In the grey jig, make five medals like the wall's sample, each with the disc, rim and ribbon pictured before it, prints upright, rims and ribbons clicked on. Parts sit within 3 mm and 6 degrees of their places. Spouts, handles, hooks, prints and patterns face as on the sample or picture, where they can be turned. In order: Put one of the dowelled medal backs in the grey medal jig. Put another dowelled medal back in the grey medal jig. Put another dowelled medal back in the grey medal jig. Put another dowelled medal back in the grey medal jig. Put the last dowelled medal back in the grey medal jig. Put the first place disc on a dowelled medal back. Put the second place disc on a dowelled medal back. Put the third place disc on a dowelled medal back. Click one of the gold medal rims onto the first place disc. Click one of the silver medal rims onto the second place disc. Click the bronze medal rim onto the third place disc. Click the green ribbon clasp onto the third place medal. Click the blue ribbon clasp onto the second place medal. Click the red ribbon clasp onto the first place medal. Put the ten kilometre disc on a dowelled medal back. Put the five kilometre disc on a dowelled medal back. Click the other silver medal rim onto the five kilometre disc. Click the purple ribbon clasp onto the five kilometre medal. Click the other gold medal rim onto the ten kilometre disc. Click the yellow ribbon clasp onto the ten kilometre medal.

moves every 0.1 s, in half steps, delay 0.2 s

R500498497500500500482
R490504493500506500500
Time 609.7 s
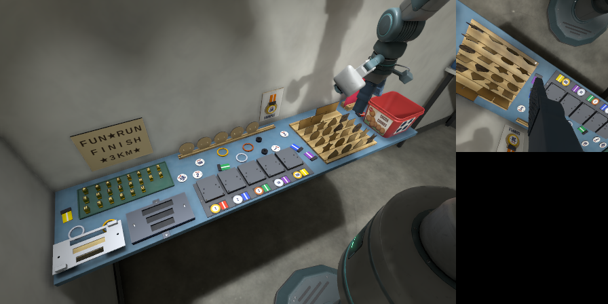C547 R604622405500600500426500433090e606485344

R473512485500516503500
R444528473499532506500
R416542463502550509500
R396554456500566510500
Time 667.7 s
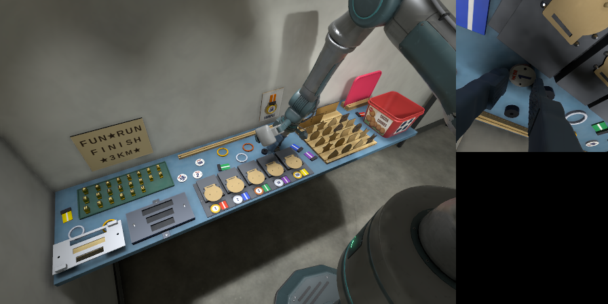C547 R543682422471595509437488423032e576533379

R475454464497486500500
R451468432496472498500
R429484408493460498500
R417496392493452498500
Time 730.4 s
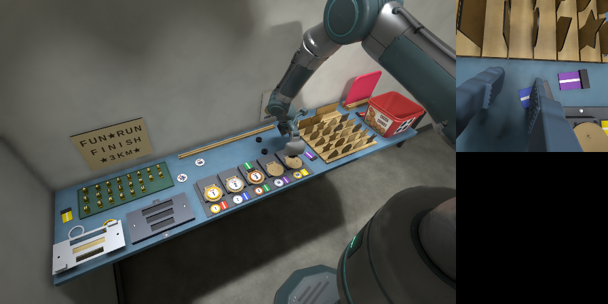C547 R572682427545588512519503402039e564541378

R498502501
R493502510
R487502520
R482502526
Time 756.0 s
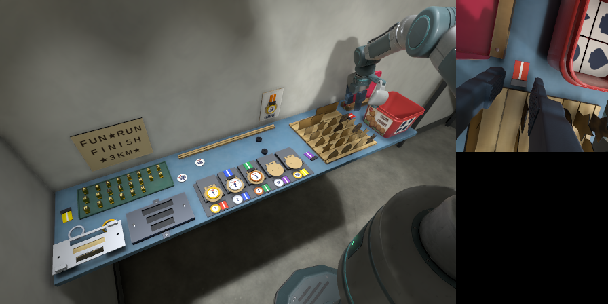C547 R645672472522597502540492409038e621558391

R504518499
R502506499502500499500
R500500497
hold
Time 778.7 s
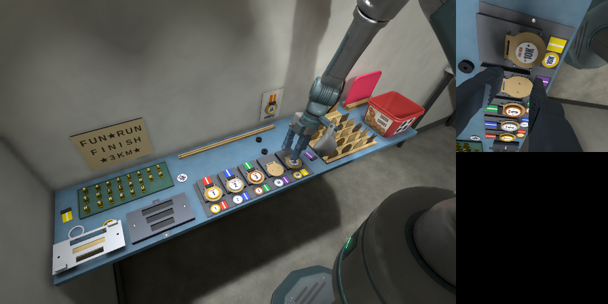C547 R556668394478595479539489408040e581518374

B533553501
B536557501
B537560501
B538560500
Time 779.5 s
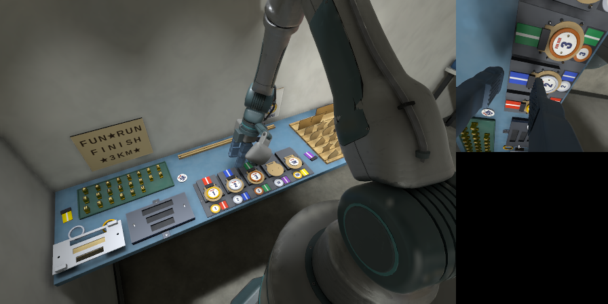C547 R505668386478595479539489409040e532518366

B519530500
B513520500
B506510500
hold
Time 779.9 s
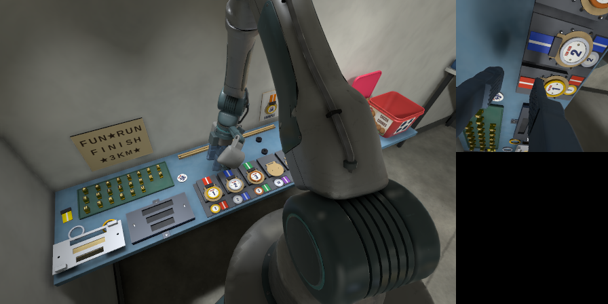C547 R487668383478595479539489409040e513518362

hold
hold
hold
hold
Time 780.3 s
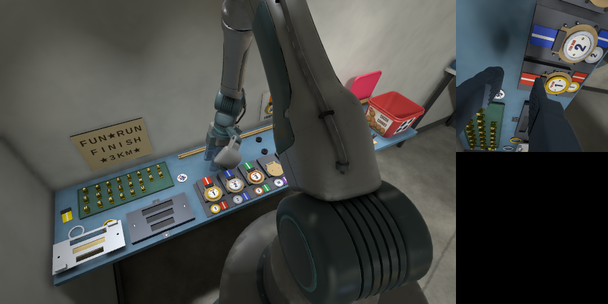C547 R486668382478595479539489409040e510518362

hold
hold
R492500499498502497503
R482502499497506492500
R465508497493512485500
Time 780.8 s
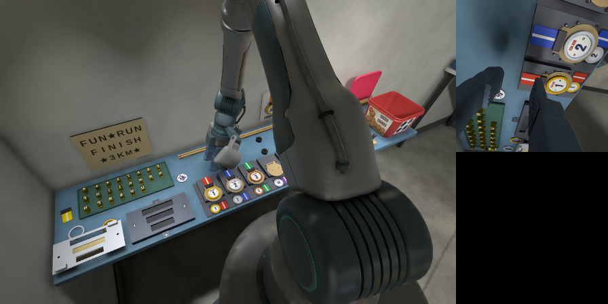C547 R486668382478595479539489409040e510518362

R452512494491516479500
R445514494491518472500
R447516493494520469500
R448516492499522466500
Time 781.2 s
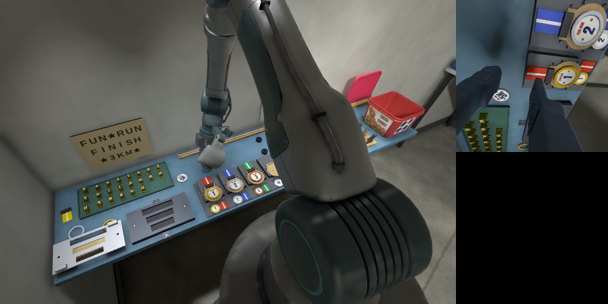C547 R478670382487596476529480406043e503521361

R447516490503522465500
R447514490509522463500
R450514491513522465500
R455516494518520468500
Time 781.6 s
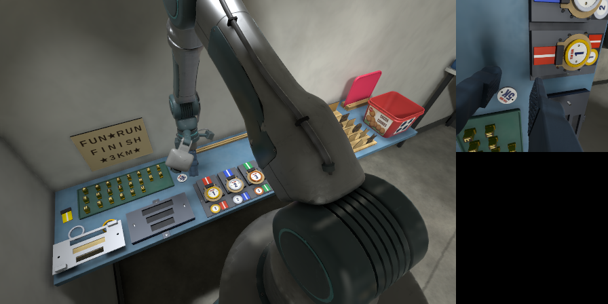C547 R466674381510597476507476403043e484529357

R461520495519516475500
R475520497515510483500
R488516497507506492500
hold
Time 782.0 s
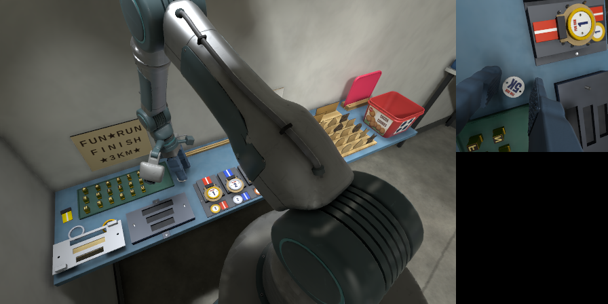C547 R458678380525596485493486401043e475533353

R500502497500500500500
R502498499
hold
hold
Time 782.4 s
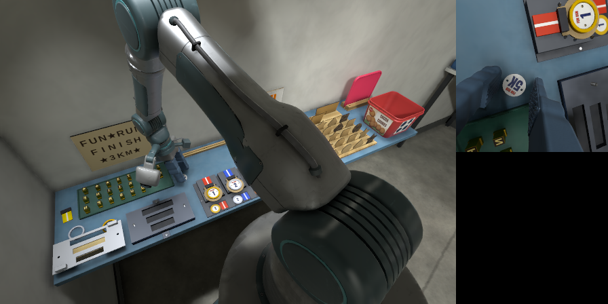C547 R458680380527595486491488401043e472536352

hold
R503502500500512500500
R506508501501520502500
R507516502501516502500
R503518500
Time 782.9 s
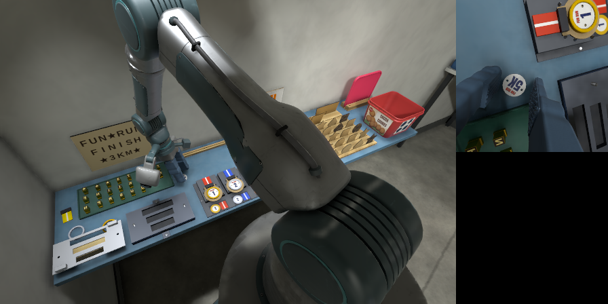C547 R458680380526595486489488401043e472536352

R500516500500502500500
R500510497
R502504499
hold
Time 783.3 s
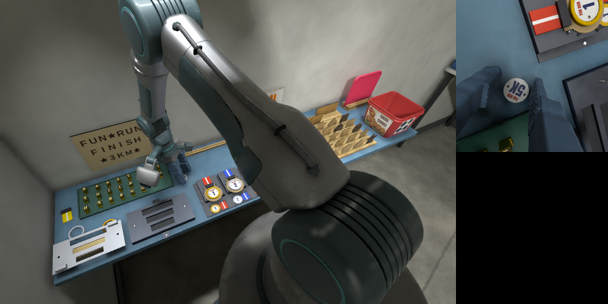C547 R458684380525596484482488402043e472539354

hold
R502502499500500500485
hold
hold
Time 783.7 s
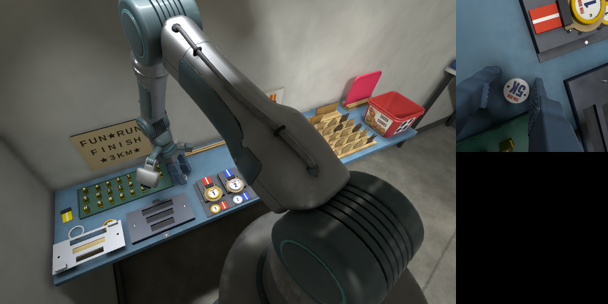C547 R458684380525596485481489402042e472540354

R501500494
hold
R501500494497498500494
hold
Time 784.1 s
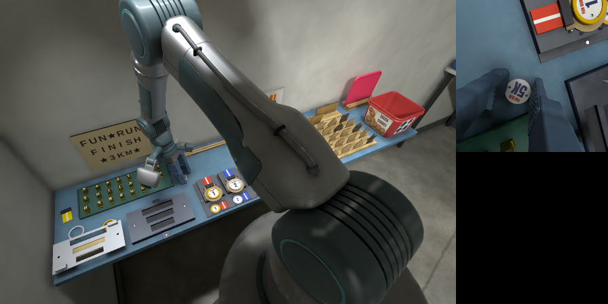C547 R458684381525596485481489402032e472540354

R502500496500500500500
hold
hold
R502492496
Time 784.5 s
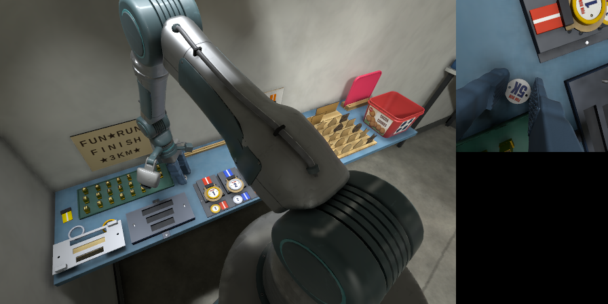C547 R458684381525596485481489402032e472540354

R505482496
R520468497499502498500
R546460498496508498500
R586452497495518496500
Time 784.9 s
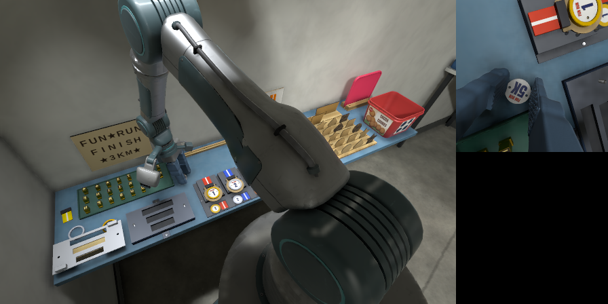C547 R459682380525596485481489402032e473539354

R619450494494524495500
R638460493494528495500
R639478494495530496500
R636490499496532498500
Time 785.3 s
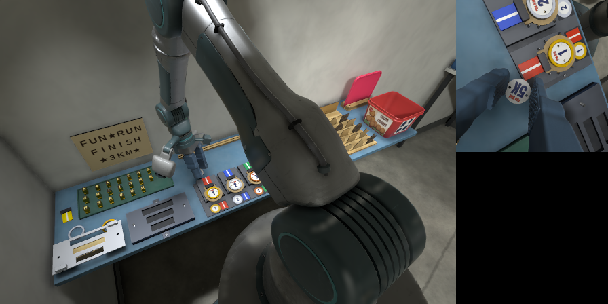C547 R477673380524594478469486406032e483529356

R631494503498534497500
R629496507500534497500
R627500508503534498500
R627502514504534499500
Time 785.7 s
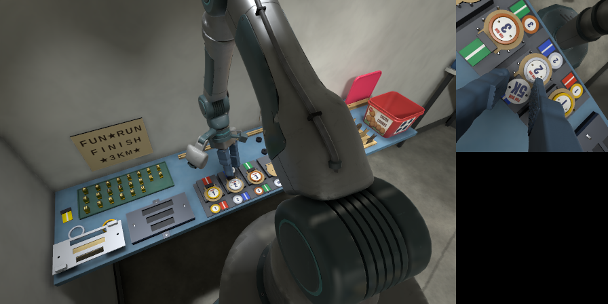C547 R504672380519594470448484416032e502524363

R624504521507536500500
R617510524507532500500
R601516521509528498500
R567516515506518498500
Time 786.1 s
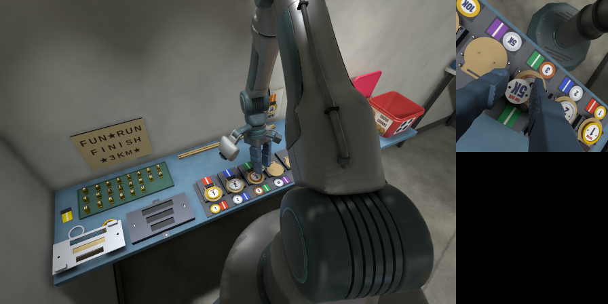C547 R530673384511595469429486431032e523523367

R533514507504510499500
R510506503
R503502500502500499500
hold
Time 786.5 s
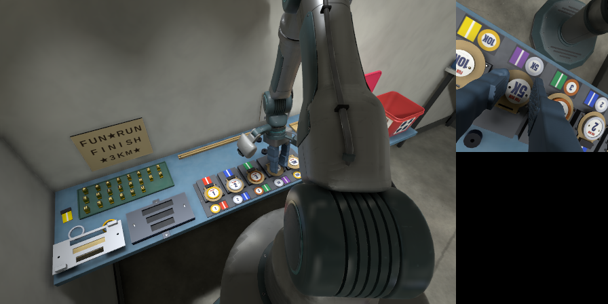C547 R542676387508596471421488439032e536526369

hold
hold
R500502500500496500500
R500506503500494500500
R500510503
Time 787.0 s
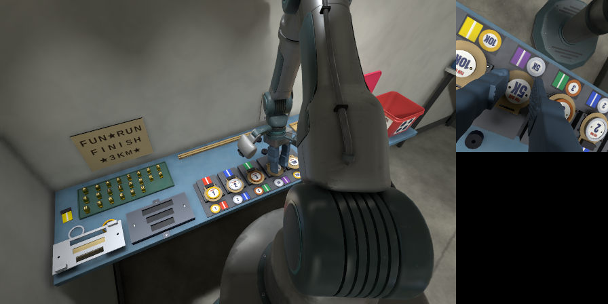C547 R542676387508596472422489439032e536526369

R500508500
R499506496
R499504496503504500500
hold
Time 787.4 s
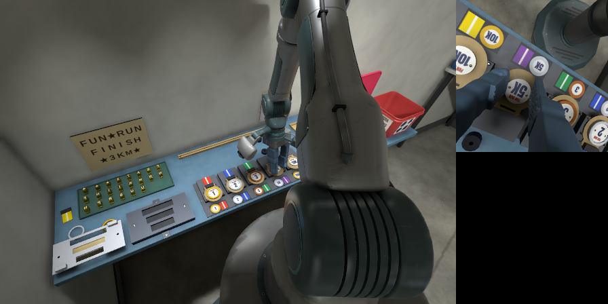C547 R542679388509596472423489437032e536528370

R499498498500502500500
R499496498
hold
hold
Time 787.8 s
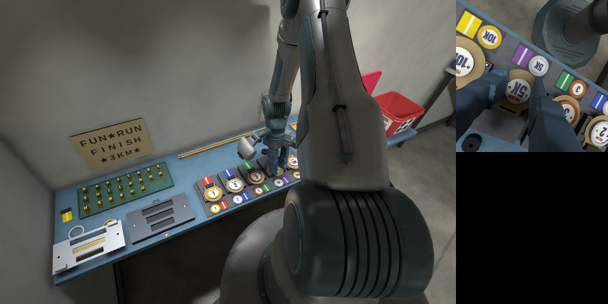C547 R542679388508596472422489438032e536529371

R500498497500500500510
R500498497500500500508
hold
hold
hold
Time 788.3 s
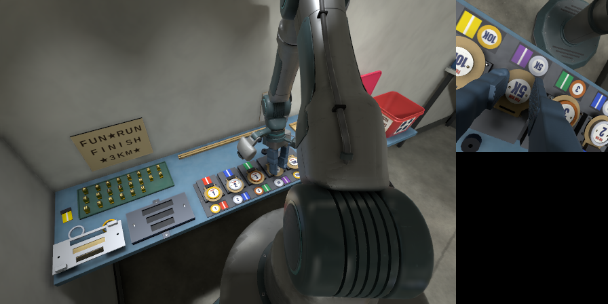C547 R542679388509596472422489438042e536528370

hold
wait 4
R499494498
R498488497
R496482495
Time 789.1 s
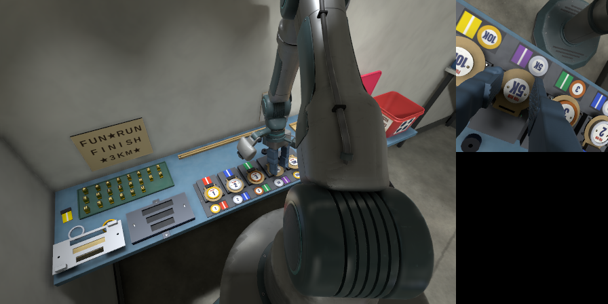C547 R542679387508596472422489438040e536529371

R496478495
R498480497
hold
hold
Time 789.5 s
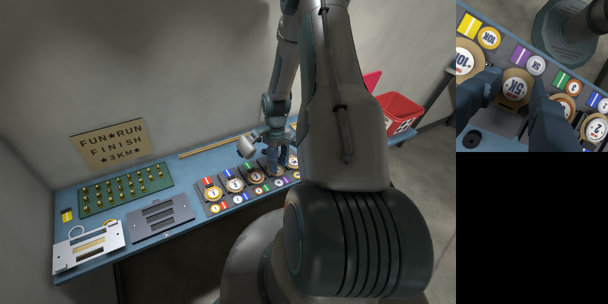C547 R541676387508596472422489438040e535526369

R502498499
hold
R498496497500498500513
R481484495500490500500
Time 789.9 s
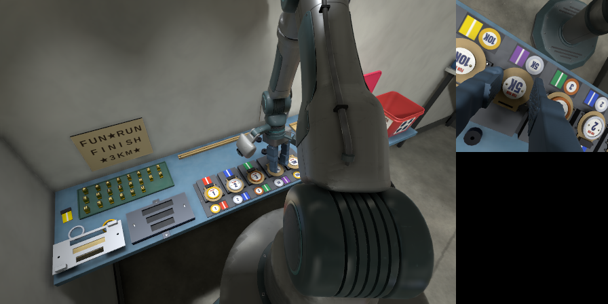C547 R541675387508596472422489438040e535526369

R460470490498478501500
R426464486497458502500
R396468479495440504500
R378478475495430504500
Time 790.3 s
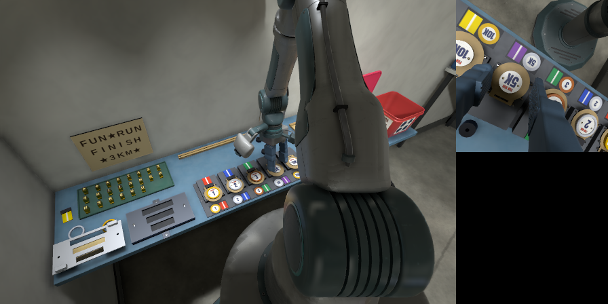C547 R537673386510596472427488433053e532523368

R377488471494426505500
R380496471494426505500
R381498470495428506500
R383498469495428506500
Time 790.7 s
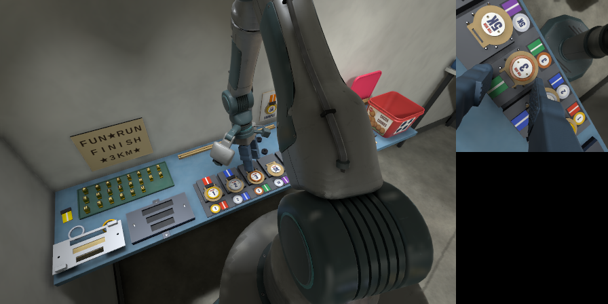C547 R515668382520595476464484408053e511519363

R384498470496428505500
R383500472496430505500
R381502470496432505500
R382502467496432505500
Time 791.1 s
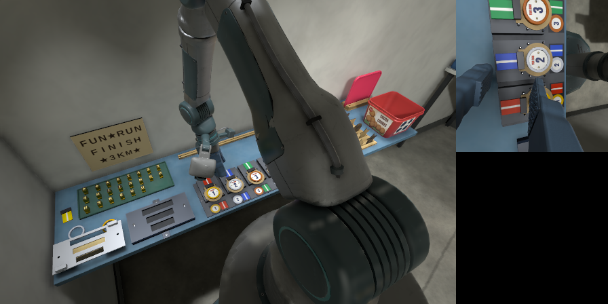C547 R491668376528595485515480403053e491519355

R380502466499432506500
R378502465499432506500
R375502465499432506500
R372502462501434504500
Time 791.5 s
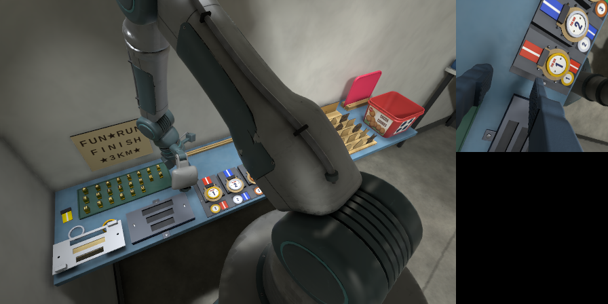C547 R467669370530596498559480422053e474520344

R370502459502434506500
R366502454502436506500
R364500453503436508500
R361500447503436508500
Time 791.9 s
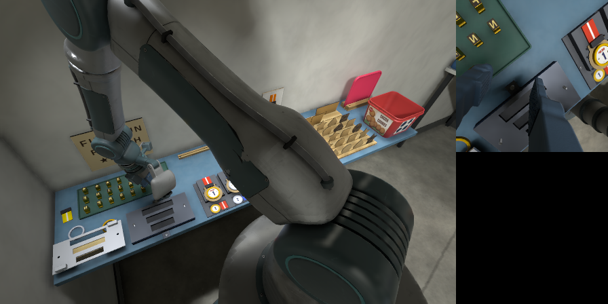C547 R437670361524596513591482464053e457524327

R361500443504436509500
R357508438506438508500
R361516437507440510500
R381526443506450508500
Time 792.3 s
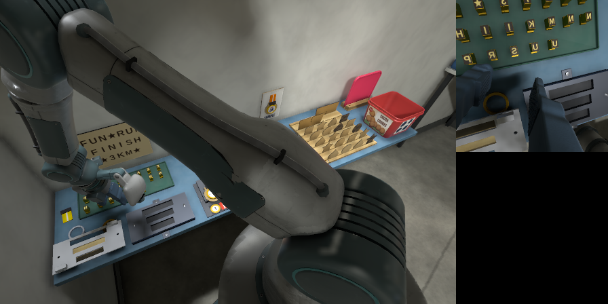C547 R412671351514597522599486502053e449527317

R409530454506462508500
R448528475504478505500
R480520490
R497510500500498503500
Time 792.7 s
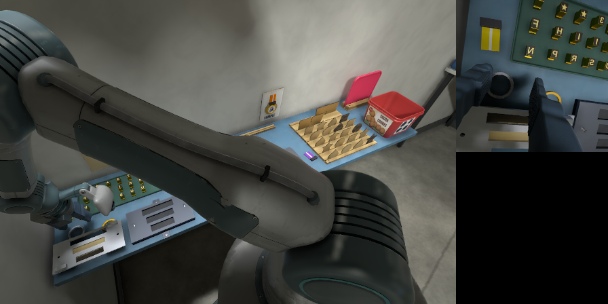C547 R388676339501596529593488536053e441536305

R503502500500500503500
hold
hold
hold
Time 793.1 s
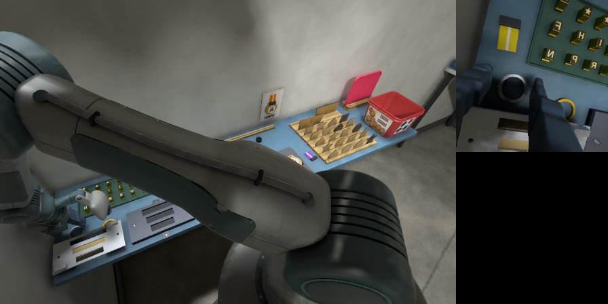C547 R385679338498595530591489540053e439539304

hold
hold
R505498504
hold
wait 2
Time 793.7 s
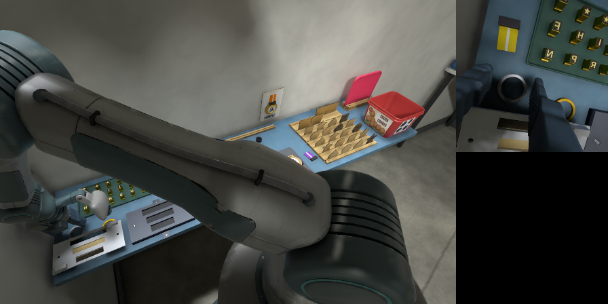C547 R385679338498595530591490540053e440539304

R504504495
R504510492498500501500
R502516493
R502518499
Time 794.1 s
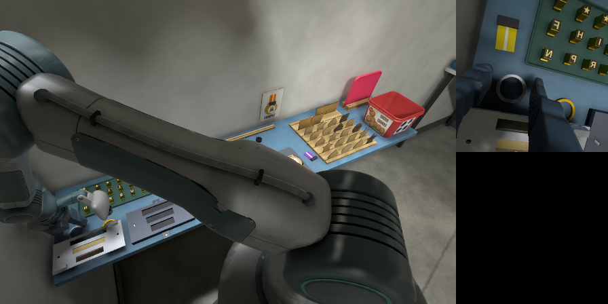C547 R385680338498596529591490540053e439540304

R502516499
R503512500
hold
hold
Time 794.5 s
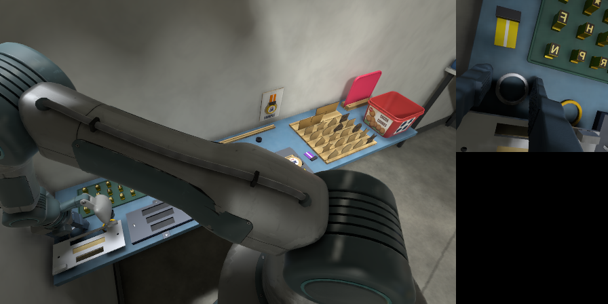C547 R385684337498596529591490540053e439543305

hold
hold
R502496499500500500484
hold
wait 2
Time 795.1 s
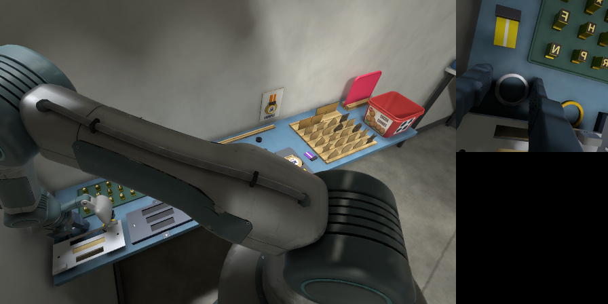C547 R385684337498596529591490540053e438543305

hold
hold
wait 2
R501488504
R499480506
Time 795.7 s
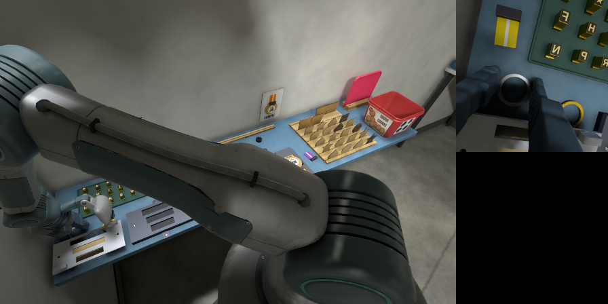C547 R385684337498596529591490540044e438543305

R499468506
R502462503500502500500
R513452510498508501500
R529446521498518501500
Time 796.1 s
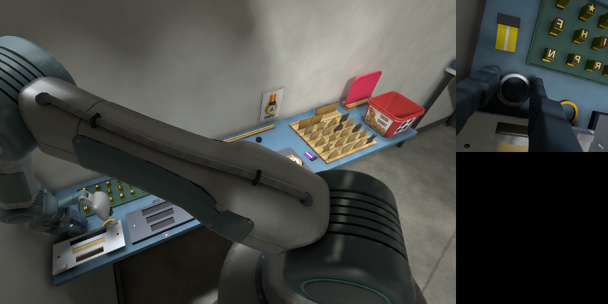C547 R385679338498596529591490539044e440539305

R565456549494544502500
R597474574490568503500
R625492591488586504500
R635500591488594504500
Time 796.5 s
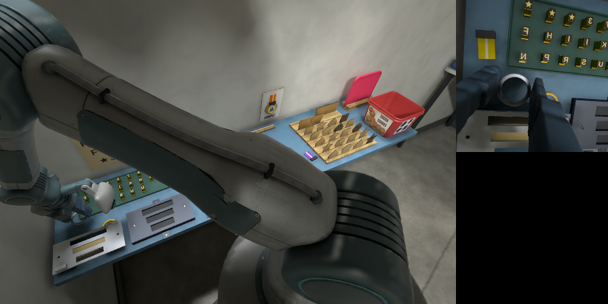C547 R396671347503597525599493513044e445531312

R640502584490600503500
R640500577492600503500
R639498570494600502500
R637500561494600502500
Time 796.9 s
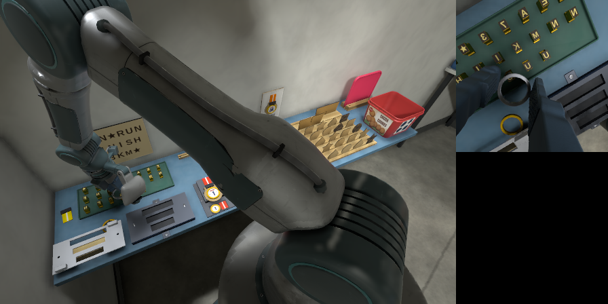C547 R419672363512598513589495455044e454528326

R635498555494602502500
R633496549493602500500
R631496543494602499500
R630496539496600498500
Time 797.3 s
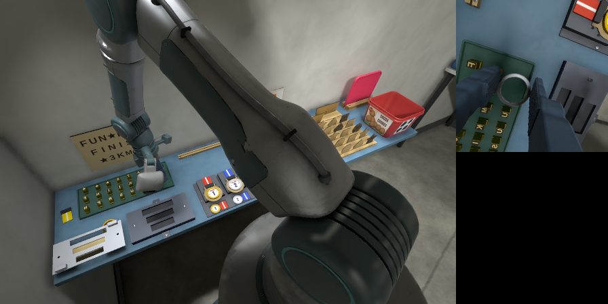C547 R450672377514599497529492405044e472524345

R628496533496602498500
R624494531496602498500
R622494528495602496500
R621494526495602496500
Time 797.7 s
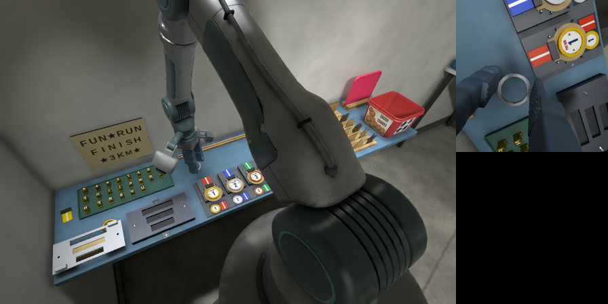C547 R473671384509599486467489406044e486523355

R621494520493604498500
R620494519493604498500
R619494517492604496500
R621496516492602496500
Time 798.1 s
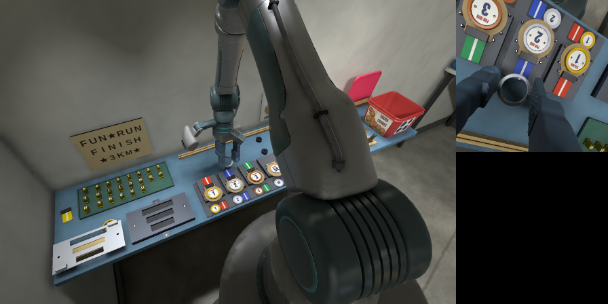C547 R497671389496598478412487454044e508521363

R623498512492602496500
R621502510490602497500
R609514507492590499500
R589522505493572498500
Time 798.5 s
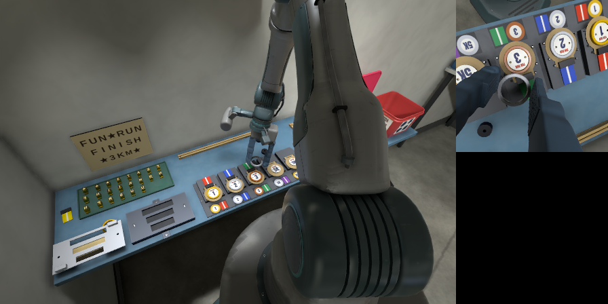C547 R525671393481596481407488534044e537521367

R556524500496544498500
R526518501499522498500
R506510498
hold
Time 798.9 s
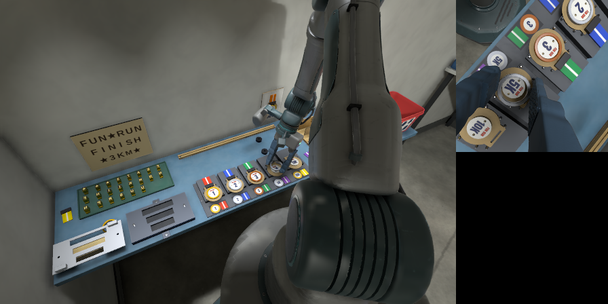C547 R538675394474596485425490565044e548525367

hold
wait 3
R498498497
hold
R498498497
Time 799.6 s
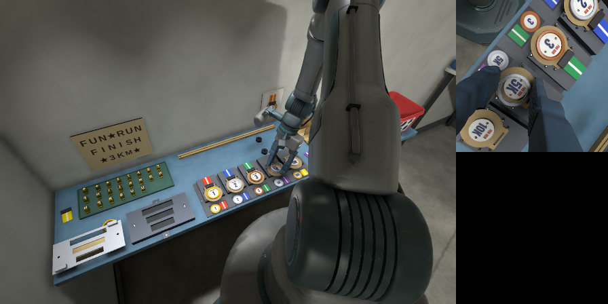C547 R538676394475596486426490566044e549526368

hold
hold
R499502498
R499508498
R499512498
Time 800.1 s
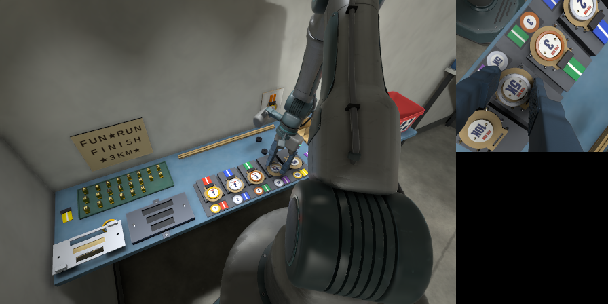C547 R538676394475596486426490566044e549526368

R500512497
R500512497
R500510497
R499504498
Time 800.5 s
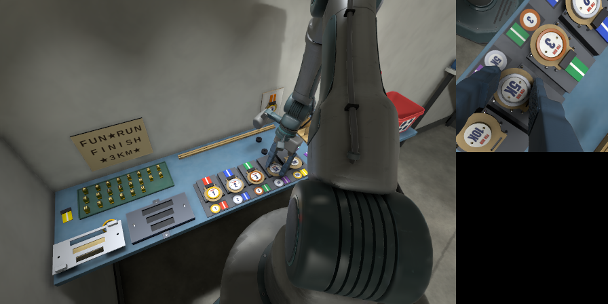C547 R538678394475596486425490566044e549528369

R497498500
hold
hold
hold
